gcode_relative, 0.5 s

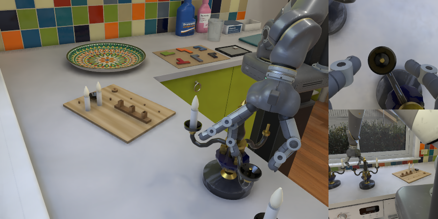R 580 473 201, 34 23 -91, 59 -81 2, 65, tips 0 -46 176, 30 120 161, 0 43 178, -30 122 160. Camera 1015 836 609, -40 -76 -50, -90 44 5

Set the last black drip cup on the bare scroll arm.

G91 G1 X0.2 Y0.4 Z9.4 A0.0 B0.0 C0.0 S66.8
M100 (index) 0.0 3.5 -3.4
M100 (ring) 0.0 1.7 -2.5
